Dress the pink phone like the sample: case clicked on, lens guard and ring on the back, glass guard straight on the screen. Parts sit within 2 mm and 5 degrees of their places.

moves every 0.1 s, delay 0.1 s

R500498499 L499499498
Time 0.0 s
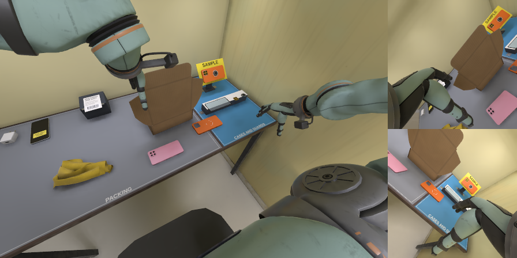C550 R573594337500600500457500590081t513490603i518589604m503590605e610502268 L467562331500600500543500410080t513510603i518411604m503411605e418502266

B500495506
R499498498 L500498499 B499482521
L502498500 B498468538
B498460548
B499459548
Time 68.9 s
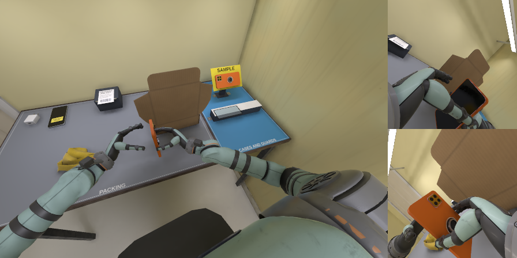C550 R472611329405500470470500595069t512500604i517581606m503582605e587612291 L459601325595500531531500405080t513510603i518411604m503410605e392602224

hold
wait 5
Le507508497
Le517519492
Le525526490
Le526524492
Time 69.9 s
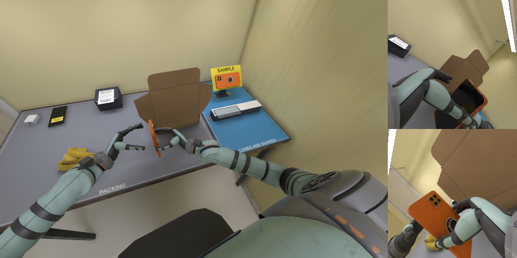C550 R471611328405500470470500595069t512500604i517581606m503582605e587613291 L459601325595500530530500405080t513510603i518411604m503410605e395606223

hold
hold
hold
L510500501501499499500
L518501503501498499500
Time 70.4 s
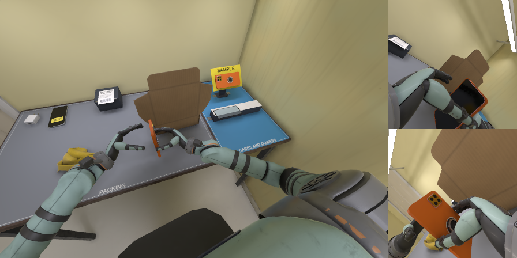C550 R471611329405500470470500595069t512500604i517581606m503582605e587613291 L460601325595500531531500405080t513510603i518411604m503410605e402612221

L518500504
L514500503501499500500
L510500502
L508499502
L505498500
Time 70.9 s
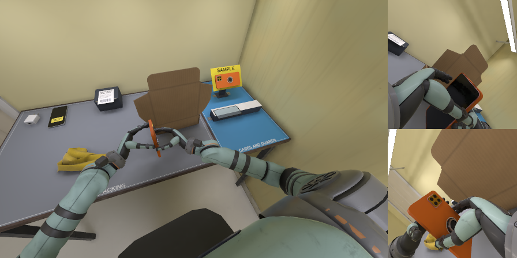C550 R471611328405500470470500595069t512500604i517581606m503582605e587613291 L467602327595499533533502405080t513510603i518411604m503410605e408616223

hold
hold
hold
Lt500495501i500505501m500506500
Lt500489501i500511501m500511500
Lt500492501i500506501m500511500
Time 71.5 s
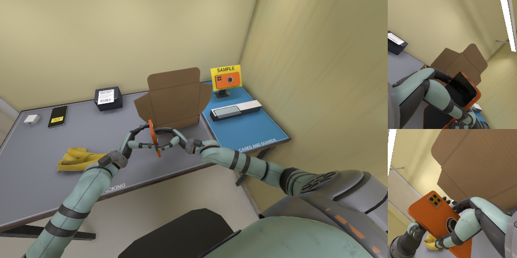C550 R471611328405500470470500595069t512500604i517581606m503582605e587613291 L469602327595499533533502406080t513508604i518414605m503413605e410617223

Lt500495500i500501500m500505500
Lt500495501i500503501m500501500
Lt500484501i500512501m500505500
Lt501473500i499519501m500509500
Lt501471500i499520501m500511500
Lt501470499m500511500
Li500520500
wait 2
Rt502512501i500493501m500495500
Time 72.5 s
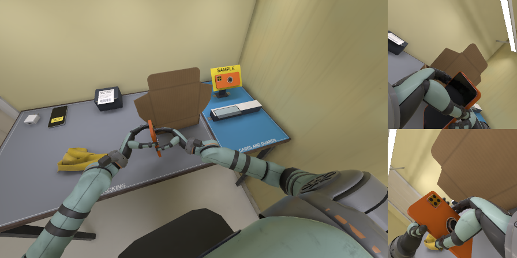C550 R471611328405500470470500595070t512499604i517581606m503582605e587613291 L469602327595499533533501405069t513501605i518420605m503419605e410617223

Rt501500500i500499500m500499500
R501498499t500499500i500501500m500501500
Rt500499500i500502500m500502500
Rt500499500i500502500m500503500
Rt500498500i500502500m500503500
Rt501491499i500505499m500506500
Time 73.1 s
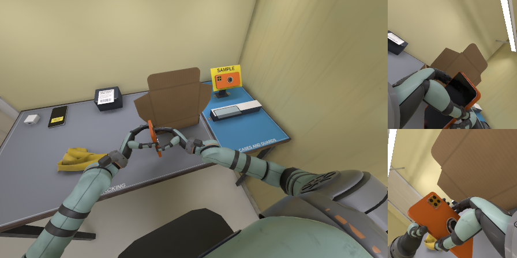C550 R472611329405500470470500595076t512496604i517584605m503585605e587612291 L469602327595499533533501405069t512501605i518420605m503419605e410617223

Rt501493499
R500499499m501503500
hold
hold
Lt503471498
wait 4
Lt504470499
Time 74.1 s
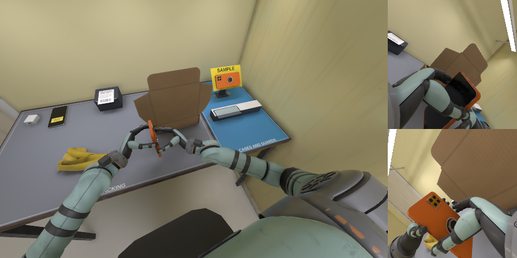C550 R472611329405500470470500595081t513489603i517589604m504590605e587612291 L469602327595499533533501406069t512501604i518420605m503419605e410617223

hold
R506498501
R516498504
R526498507t500501500 L501497499499500502500
R534498510 L501496499498500506500
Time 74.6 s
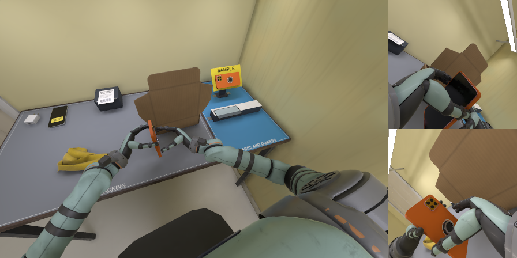C550 R478611331405500470470500595081t513489603i517589604m504590605e594607293 L469602327595500533533501405069t513501605i518420605m503419605e411617223

R540496512t500511501i500493501m500494500 L501495499497500510500
R542493512t500515501i500487501m500488500 L501495499496500513500
R540491511t500516501i500487500m500487500 L502498500495500514500
R536490511t500514500i500489499m500488500 L502503500495500515500
R530491509t500513500i500489500m500488500 L503507500495500516500
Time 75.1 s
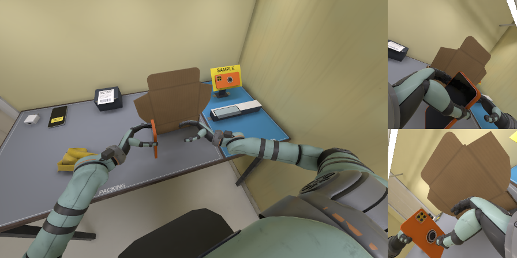C550 R498608337405500470470500595059t513505604i517575605m504578605e607591296 L469602328592523532532501405069t513501605i518420605m503419605e413618225

R522493506t500513500i500487500m500488500 L504510500495500517500
R514495503t500512500i500487500m500488500 L505512500494500517500
Rt500510500i500488500m500488500 L506512501494500517500
R500498499t500502500i500496500m500489500 L506512501494501517500
Rt500502500i500496500m500495500 L505512501494501517500
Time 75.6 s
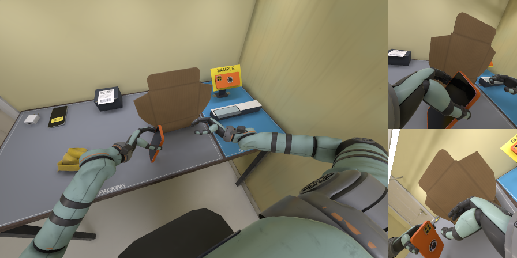C550 R507606340405500470470500595023t513522604i517557605m504558605e613579297 L472612329578557526531501405069t514501605i518420605m503419605e413615233

Rt500499500i501500500m499500500 L505512500495500517500
Rt500505499i500496499m500500499 L506512500495500517500
Rt500501500i500498500m500498500 L506512501494500517500
Rt500503500i500498500m500498500 L506513501494500517500
Rt501510497i500494498m500496499 L506513501494500517500t501470498i499519500
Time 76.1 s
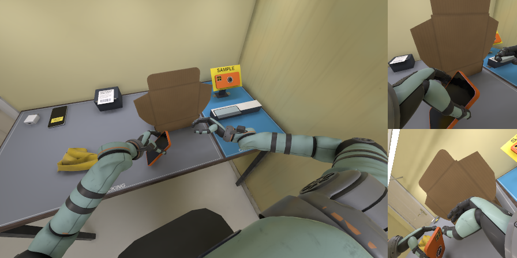C550 R507606340405500470470500595019t513523604i517554605m503556605e613580297 L474620330557579520531501405069t514501605i518420605m503419606e416614241

Rt500501500i500499500m500499500 L507512501494500516500
Rt501507498i500495499m500497499 L507513501494500517500e511493519
Rt499495502i500504502m500501501 L506513501494500517500e506488522
Ri500503501 L506512501495500517500e507487522
L506512501495500516500t500471498m501511499
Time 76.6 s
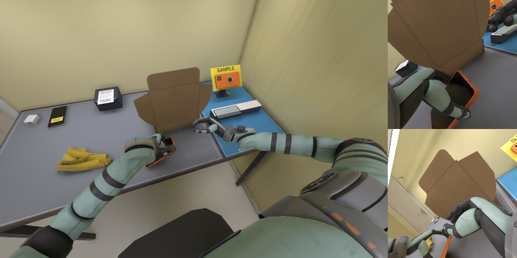C550 R507606340405500470470500595013t513528604i518552605m503553605e613580297 L477629330529595510531500405069t514501605i517419605m503419606e421610251

L506511500495500514500
L504509500496500512500
L503508500497500509500
L501508499498500507500
L500509499498501506500
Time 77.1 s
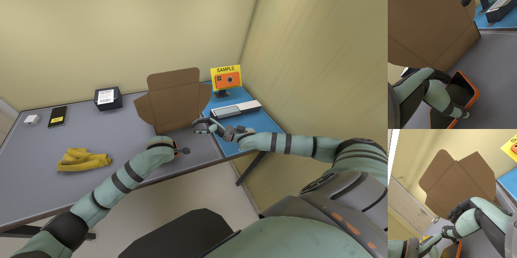C550 R507606340405500470470500595018t512524605i518554605m503554605e613580297 L479636331504600502531500405069t514501605i517420605m504419606e430607258

L501509499498501505500
L500508499499500504500
L500505499t499471499i500520501
L500502498
L500500498500500500500
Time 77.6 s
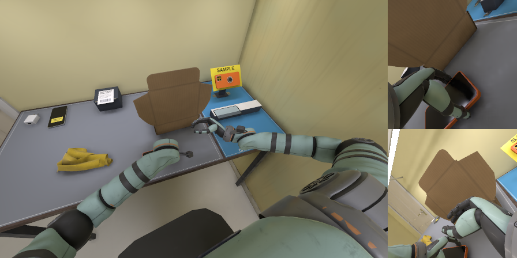C550 R507606340405500470470500595018t512524605i518554605m503554605e613580297 L479641331499600500531500405069t513501604i518420605m504419605e431607258

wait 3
Lt502469498
L499498499
L498498499
hold
hold
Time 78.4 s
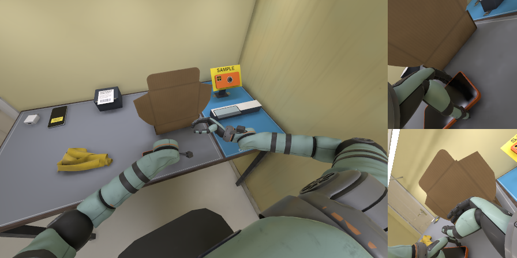C550 R507606340405500470470500595018t512524605i518554605m503554605e613580297 L478641331498600500531500405069t512501604i518420606m504419605e431607258

hold
Lt501485501i499510501m500505500
Lt499500500i500501500m500501500
L500499499t500501500i500499500m500499500
Lt500501500i500498500m500498500
Lt500501500i500498500m500498500
Lt500502500i500498500m500497500
Lt500507499i500494499m500493500
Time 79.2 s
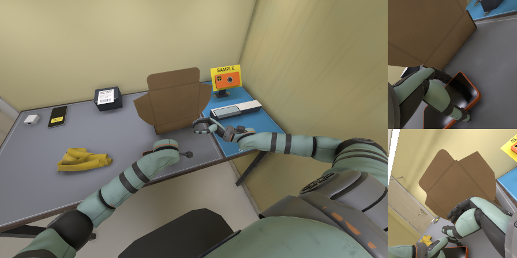C550 R507606340405500470470500595018t512524605i518554605m503554605e613580297 L479641331498600500531500405075t512505604i518417605m504417605e431607258

Lt501506499
hold
hold
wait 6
L499495499
L499490498e499497503
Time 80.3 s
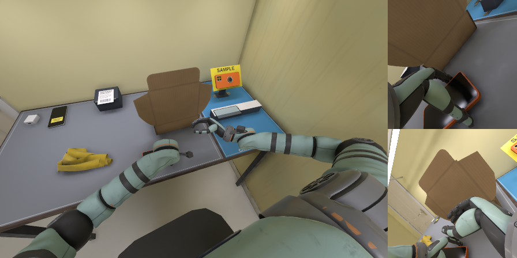C550 R507606340405500470470500595018t512524605i518554605m503554605e613580297 L479641331498600500531500405080t513511603i518411604m504410605e431607258

Re500503499 L500485498e500496504
L500479499e502497504
L500476499e504497505
L500477499
L499483499
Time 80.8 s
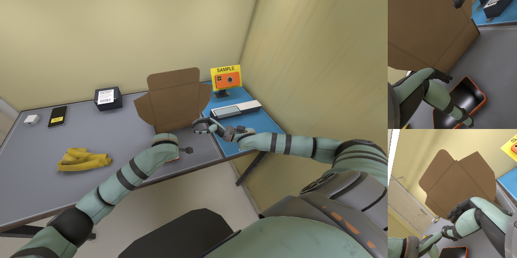C550 R507606340405500470470500595018t512524605i518554605m503554605e613580297 L479633331499600500531500405080t513511603i518411604m504410605e432606260

L499491499
hold
hold
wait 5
R500499499501500500500
R500500499504500498500
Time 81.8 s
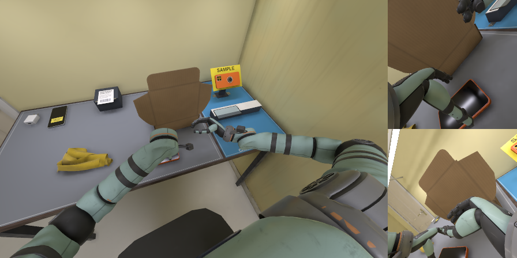C550 R507606340405500470470500595018t512524605i518554605m503554605e613580297 L478628331498600500531500405080t513511603i518411604m504410605e433605260

R499501500509500494500
R500504502516500489500e500495503
R501507505523500486500e500493505
R502509507529500482500e500493505
R504511509534499478500e501491505
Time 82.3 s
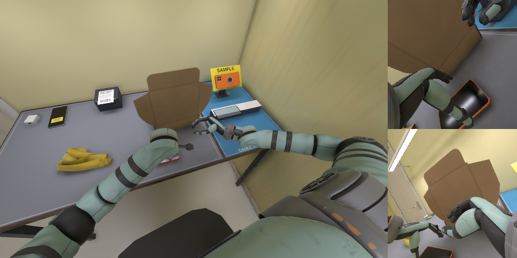C550 R507610342407526474467478592018t512524605i518554605m503554605e613579298 L478628331498600500531500405080t513511603i518411604m504410605e433605260

R507512513539498474500e501490505
R510513517544496470500e500491505
R514512521547494467500e500488506
R518510525549492464500
R522508526551489461500
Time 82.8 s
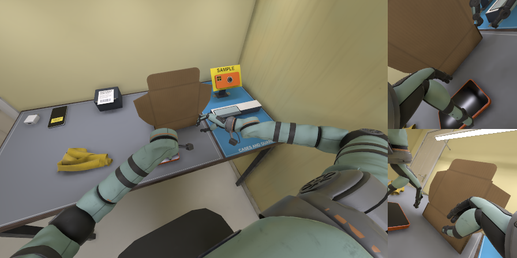C550 R516620355445581520432442545018t512524605i518554605m503554605e613572301 L478629331498600500531500405080t513511603i518411604m504410605e433605260

R525505526551487458500e501488504
R526502522549485455500e502491501
R527501516546482451500e503493499
R527498510544480449500e504494497
R526495505540478449500e504497495
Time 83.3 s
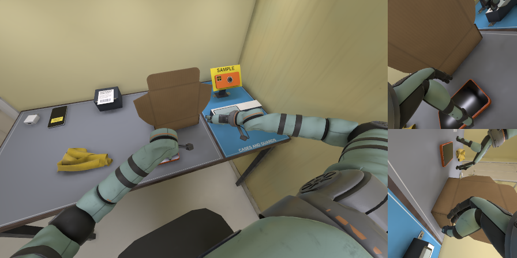C550 R532622369494557582402511485018t512524605i518555605m503554605e615567301 L478628331498600500531500405080t513511603i518411604m504410605e433605260

R523491502536478450500e504499494
R520489500532478452500e504500494
R517487500527479455500e503498496
R513486499523482460500e503499496
R510487498519484464500e502501496
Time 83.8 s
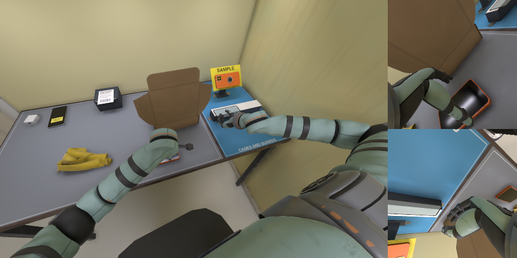C550 R543615370484509598459590485018t512524605i518555605m503554605e617565298 L478628331498600500531500405080t513511603i518411604m504410605e433605260

R508488497515487470500e501501497
R506490497512490476500e500502498
R504492498508493483500e500501499
R501495498504496491500e500502499
R500497498502499497500e499502500
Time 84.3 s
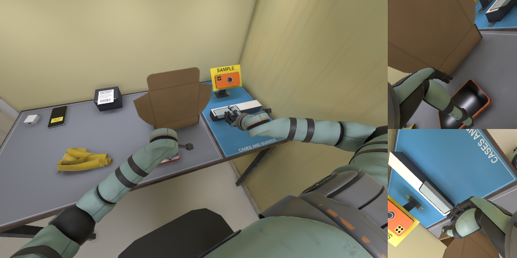C550 R545610370468500595499600499018t512524605i518555605m503554605e618565296 L478628331498600500531500405080t513511603i518411604m504410605e433605260

hold
hold
hold
R499512500
R498527502
R498536503
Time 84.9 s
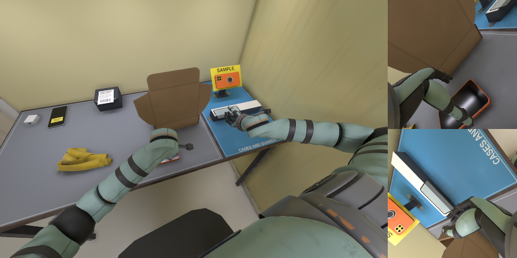C550 R545615370468500595500600500018t512524605i518555605m503554605e617571296 L478628331498600500531500405080t513511603i518411604m504410605e433605260

R498539502
R498534501
R498524501
R499512500
hold
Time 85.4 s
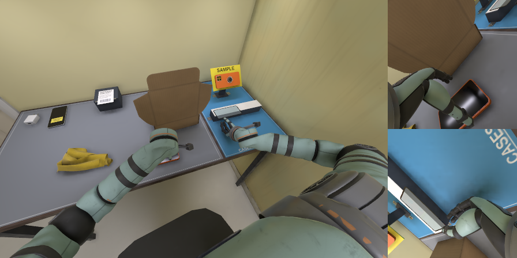C550 R544632372468500595500600500018t512524605i518555605m503554605e613583294 L478628331498600500531500405080t513511603i518411604m504410605e433605260

hold
hold
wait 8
Lt504497501i500498499
Lt528479502i501489495m500493499
Lt548453491i502481489m500483496
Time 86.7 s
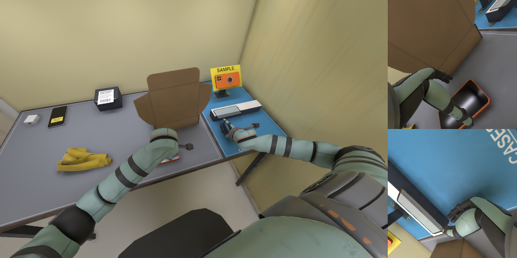C550 R545633372468500595500600500018t512524605i518555605m503554605e613584294 L478628331498600500531500405080t515510604i518411604m504410605e433605260

Lt545431474i504472480m500471488
Lt515424461m500473486
Lt490442467m500481489
R499497500 Lm500488490
Li500496495
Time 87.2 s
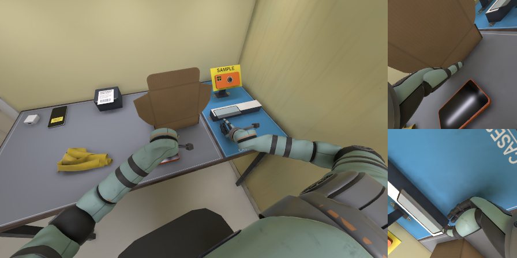C550 R544633372468500595500600500018t512524605i518555605m503554605e613584294 L478628331498600500531500405029t559421567i522385588m504375591e433605260

R500498499 Lt491495498
R499498502 L497498497499502499500t495497499
R496497508 L491496496498506498500
R494497511 L484495494498511497500i501496495e473494498
R495497510 L480495493497514495500t499499499e464490496
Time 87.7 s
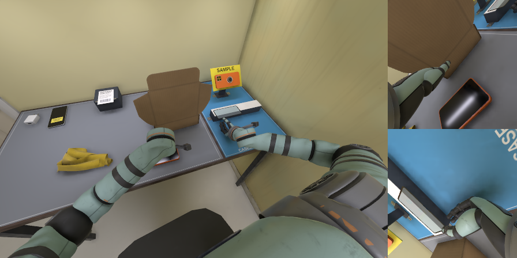C550 R544632374468500595500600500018t512524605i518555605m503554605e612584295 L477628330500600498527498404022t547413563i522384586m504374589e430605260

R496497508 L478494492496515494500e465491493
R497497507 L477493491495516494500
R497498505t500507500i500495500m500495500 L477493491495517494500t501500500
R499499502 L477493491496517494500
R500500500i500495500m500495500 L477493491496517494500
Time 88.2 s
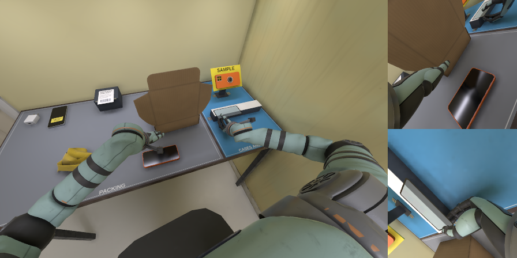C550 R542632379468500595500600500016t512525605i518554605m503554605e610584299 L465625326508599490496490401022t547413562i522382585m504374589e412601255

Rt500506500i500494500m500494500 L477493492495516494500
Rt500506500i500494500m500495500 L476494492495516494500t499500500
Rt500506500i500494500m500494500 L476494492496517494500
Rt500502499i500498499m500499499 L477494491496517494500
Rt501505497i500497498m500499498 L478494491495516494500
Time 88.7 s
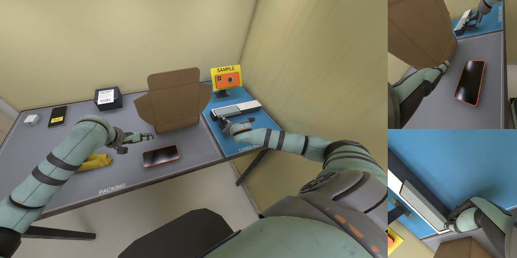C550 R542633380468500595500600500000t512534605i518545606m503545606e610584299 L452622321514596477460484410023t548413562i522382585m504374589e399595249

Rt501510496i500495497m500498498 L477494492495516494500t498499500
Rt501510496 L477493492496517495500
Ri499494498m500497499 L478494492496516495500t501500500e496492503
L479494492496515495500t501500500e498493504
L483495493496513496500
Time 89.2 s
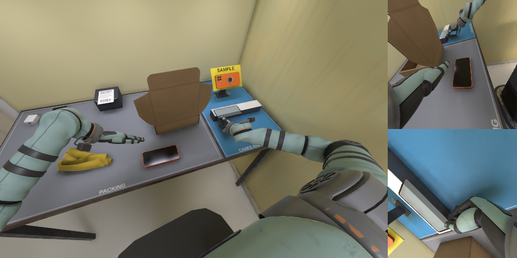C550 R542633380468500595500600500000t513536604i518545605m503545605e610584299 L439619317515592464432483428022t547413562i522382584m504374589e395591249

L487496494497510497500
L492497496498507498500
L497498498t501500500
hold
hold
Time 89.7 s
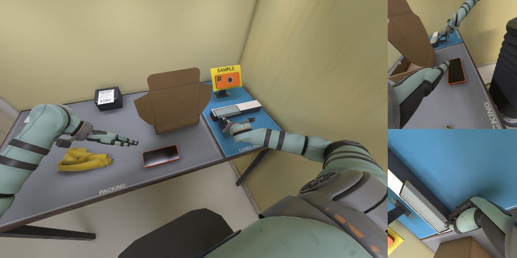C550 R542633380468500595500600500000t512536604i517545605m503545605e610585299 L434618315514590458422484439022t548413562i522382584m504374589e394588251

hold
Lt499500500
Rt501506498i500495498e499490509
Rt501505498e499477518
Ri500496498m501498499e497472521
Ri500497499e495473520 Lt498499500
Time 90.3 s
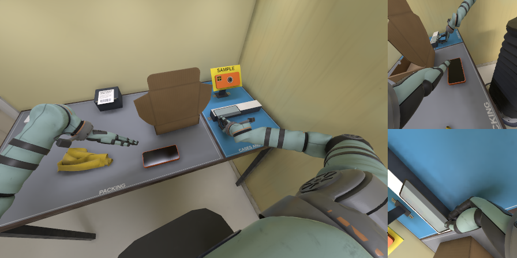C550 R542632379468500595500600500000t512535604i518544605m503545605e609576305 L434618315514590458422484439023t548413562i522382584m504374589e394588251

Rt500505499m500499500e493475519
Re492477518 Lt500500501i499500500
Rt500504499e490479517 L499498498i499500500
Re489480516 Li500500499
R500496498e490482513 Li500500499
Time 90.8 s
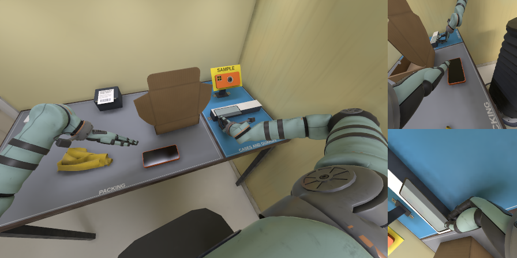C550 R542632379468499595499600501000t512535604i518545605m503545605e606566312 L434618315514590458422484439022t547413563i522382585m504374589e394588250

R500493498
R501489496 Li501496495
R502485490
R502483484
R500486476
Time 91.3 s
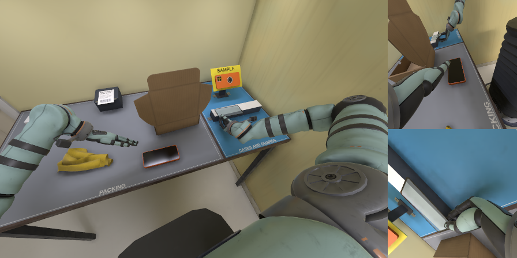C550 R543629378468500595500600500000t512535604i518545605m503545605e606558314 L434618315514590458422484439022t547413563i522383585m504374589e394588250

R496490468
R489495460499500499500
R480498458
R467498464498501499500
R458498471496501499500e475528518
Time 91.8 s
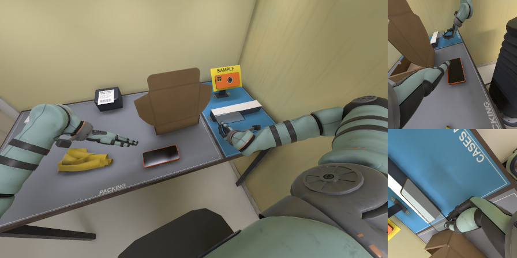C550 R538625360468501595501600499000t512535604i518545605m503545605e608559312 L434618315514590458422484439023t547413563i522382585m504373589e394588251

R454498476496500499500e468530520
R453498477496500499500e463532519
R453497477496500499500
R453497477496500499500
R453498477496500498500
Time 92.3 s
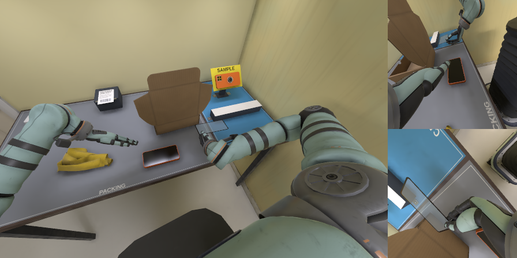C550 R511624344469510595503599490000t512535604i518545605m503545605e585579323 L434618315514590458422484439023t547413563i522382585m504373589e394588250

R453498477496500498500
R453497478496500499500
R454497478496500499500
R455498477496500499500
R458498478496500499500
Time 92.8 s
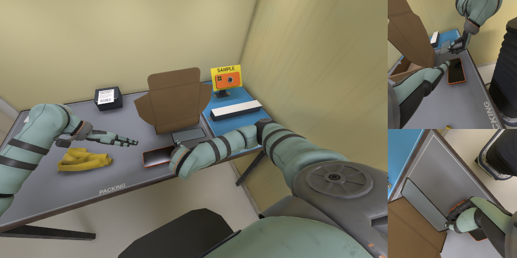C550 R485624332470519594506598482000t512535604i518545605m503545605e556594322 L434618315514590458422484439023t547413563i522382585m504373589e394588250

R464498481495500499500
R471498485494500499500
R480499488493500498500
R487500491493500498500
R491499493493500498500
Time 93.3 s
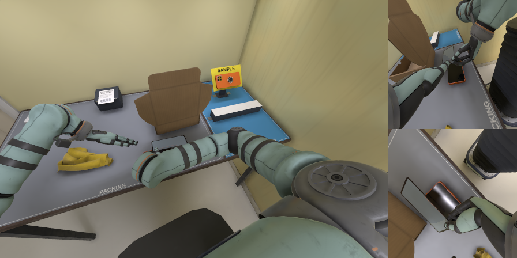C550 R469625324472529591509596472000t512535604i518545605m503545605e541597319 L435618315514590458422484439023t547413563i522382585m504373589e395588251

R493499494493499498500
R494499495493499498500
R495500496493500498500
R494500495493500498500
R494499495493500498500
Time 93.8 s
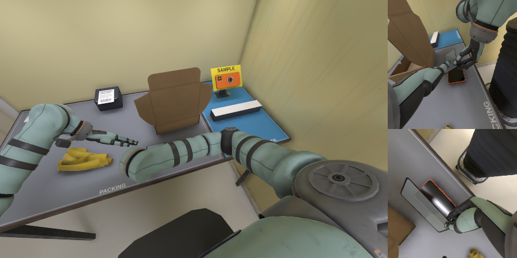C550 R464626321473544586513590458000t512535604i518545605m503545605e535596318 L434618315514590458422484439023t547413563i522382585m504373589e394588251

R495499495493500498500
R495500495493500498500
R495500495494500499500
R496499496495500499500
hold
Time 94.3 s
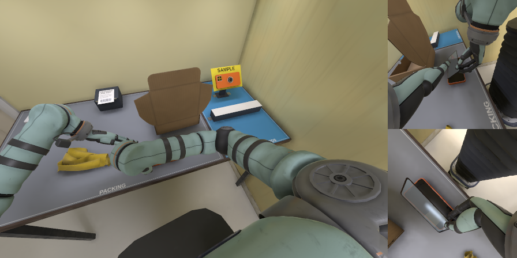C550 R460627319475555580516584448000t512535604i518545605m503545605e532595318 L435618315514590458422484439023t547413563i522382585m504373589e394588250

hold
R501499499
hold
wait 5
R502499500
hold
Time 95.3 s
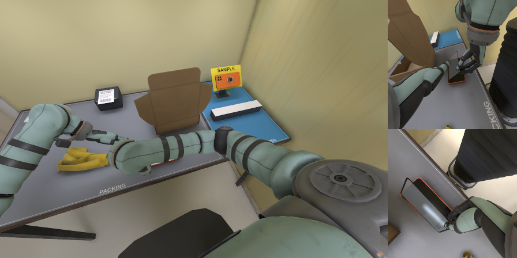C550 R460627318475557579517582446000t512535604i518545605m503545605e531595318 L435618315514590458422484439023t547413563i522382585m504373589e394588250

hold
hold
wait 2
R500501501500500499500
R499504503500500497500
R499505502500499497500
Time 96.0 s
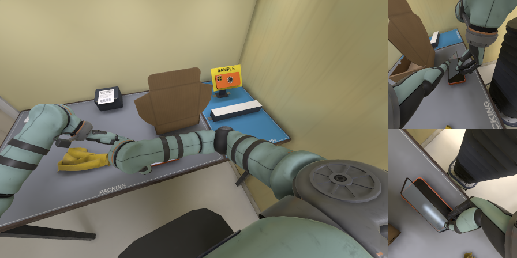C550 R460628319476557579518582446000t512535604i518545605m503545605e531595318 L434618315514590458422484439023t547413563i522382585m504373589e394588251

R499505502501499498500
R500504501
R501503499
R502503498
R502504497
